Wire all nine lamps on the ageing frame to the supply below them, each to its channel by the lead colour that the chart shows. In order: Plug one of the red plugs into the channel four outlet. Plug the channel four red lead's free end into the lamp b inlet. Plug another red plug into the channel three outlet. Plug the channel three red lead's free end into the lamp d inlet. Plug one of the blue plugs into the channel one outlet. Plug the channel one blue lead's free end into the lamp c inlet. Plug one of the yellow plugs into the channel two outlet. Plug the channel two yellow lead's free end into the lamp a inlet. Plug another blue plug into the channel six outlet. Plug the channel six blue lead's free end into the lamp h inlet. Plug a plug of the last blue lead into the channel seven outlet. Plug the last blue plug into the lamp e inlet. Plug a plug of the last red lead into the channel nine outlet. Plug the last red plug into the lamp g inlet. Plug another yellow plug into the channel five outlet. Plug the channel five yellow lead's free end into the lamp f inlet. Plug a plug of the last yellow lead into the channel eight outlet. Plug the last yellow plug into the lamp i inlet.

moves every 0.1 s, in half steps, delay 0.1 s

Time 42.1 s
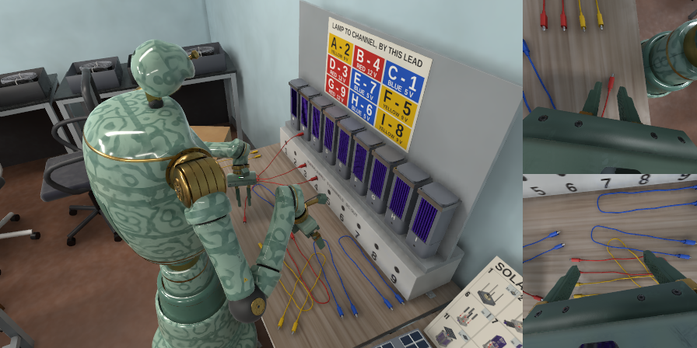C539 R528707433532593520553500415110e480684362 L468730488501586450400500498028e400687540

L494532485
L498514494
L499504498
hold
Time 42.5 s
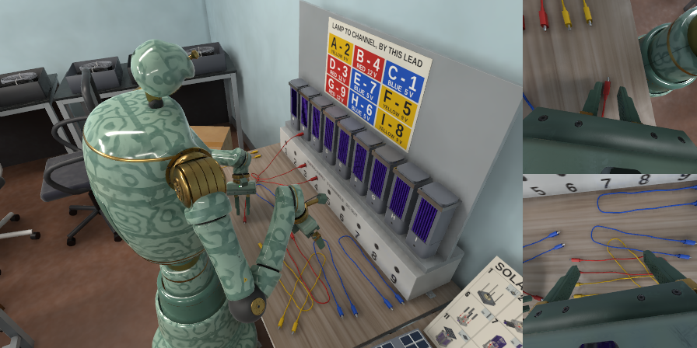C539 R528707433532593520553500415110e480684362 L468735486500586450400500500028e400689538

hold
L502504506500494500496
L504510509500490500500
L502514503500492500500
L500518497
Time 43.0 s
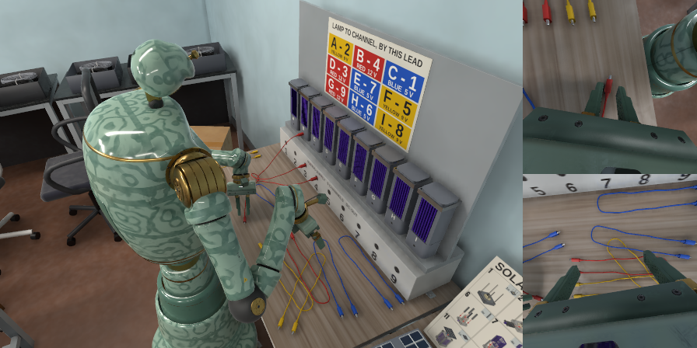C539 R528707433532593520553500415110e480684362 L468737487502586450400500496024e399689537

L500522493
L500524493
L499518496
L500512497
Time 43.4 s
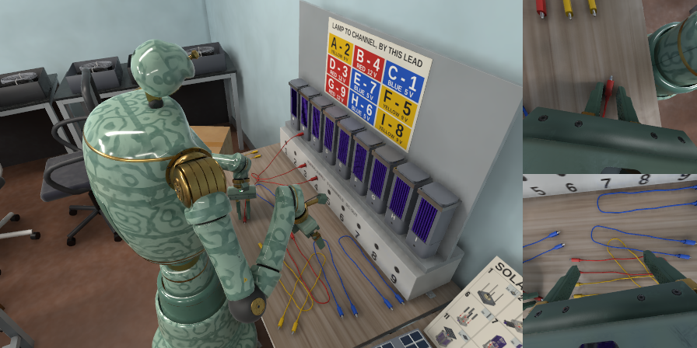C539 R528707433532593520553500415110e480684362 L468741486502586450400500495024e398690535

L500506500
hold
L500504500502500499485
hold
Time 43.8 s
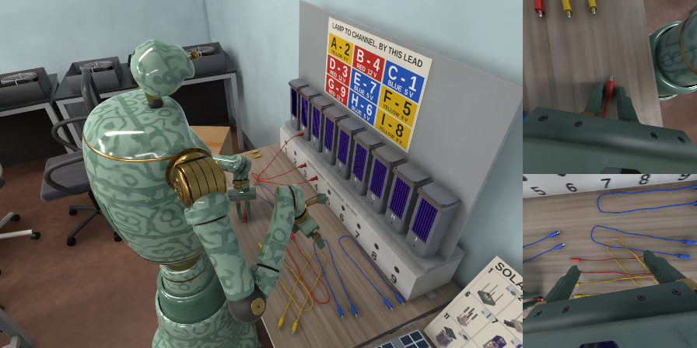C539 R527707433532593520553500415110e480684362 L468742485502586450400500496011e398690535

hold
hold
L502504499500498500494
L502504499500498500494
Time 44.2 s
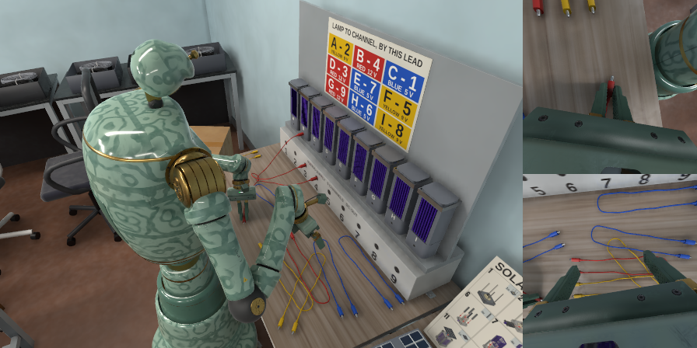C539 R527707433532593520553500415110e480684362 L468742486502587450400500495011e398690535

L502504499500500500494
hold
hold
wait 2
L502488499
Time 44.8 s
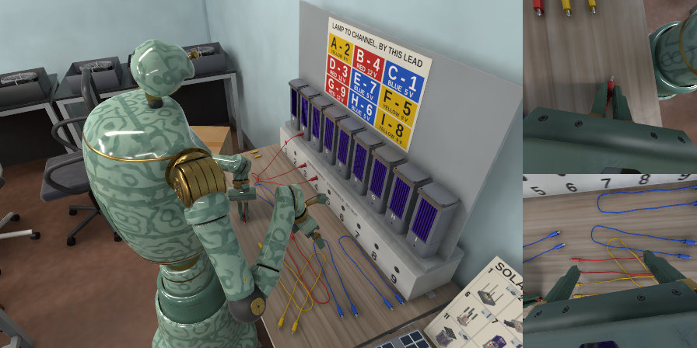C539 R527707433532593520553500415110e480684362 L468742486502586450400499495011e399690535

L506468501500498497500
L516442508499486498500e504492512
L531424515500470500500e509490516
L552420527501452502500e515490517
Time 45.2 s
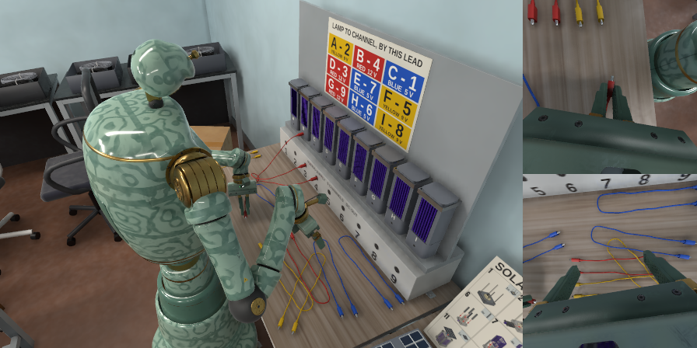C539 R528707433532593520553500415110e480684362 L472731487509587451401501484011e399689538

L570426538498438501500
L583438543497430500500
L590452546500426500500
L597470548500424500500e541506475
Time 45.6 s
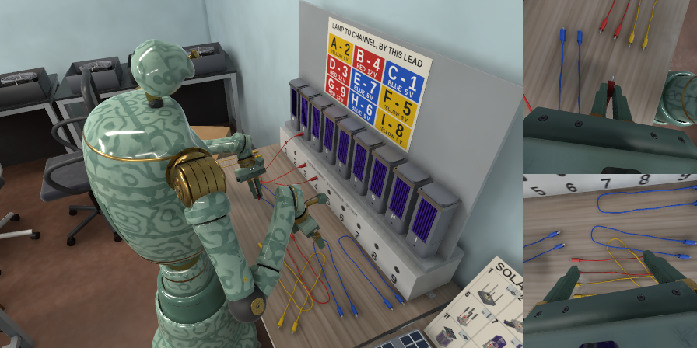C539 R528707433532593520553500415110e480684362 L486718495528586458417500444011e403687539

L602480552500424500500e547508463
L599478555502426499500e556504462
L596466554502426499500
L595460552502424499500
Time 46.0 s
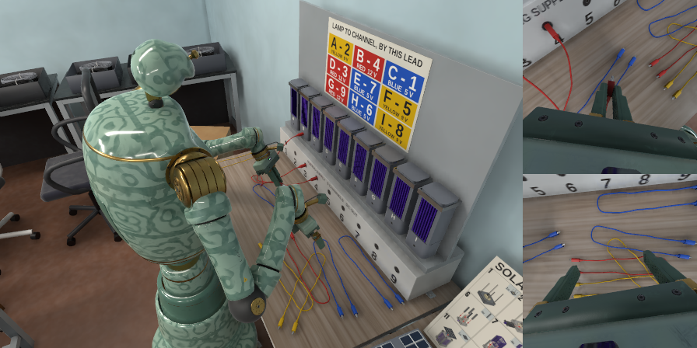C539 R528707433532593520553500415110e480684362 L510712508547587482466499406011e418688532

L596456551502424499500
L598460550503426500500
L600464549503430500500
L593472544502444499500
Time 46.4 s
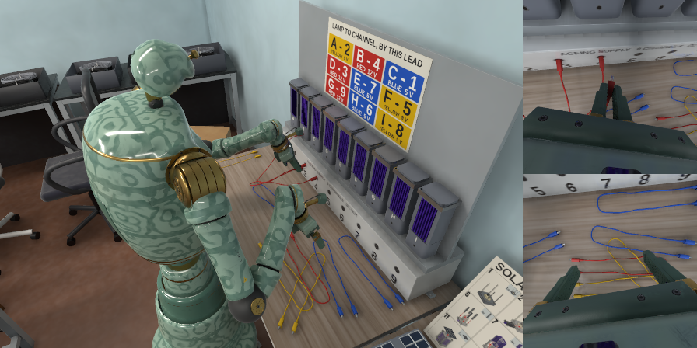C539 R528707433532593520553500415110e480684362 L531704519548587510520500402011e438681522

L580478536502460499500
L558488525502480499500
L536494516502494499500
L517500507
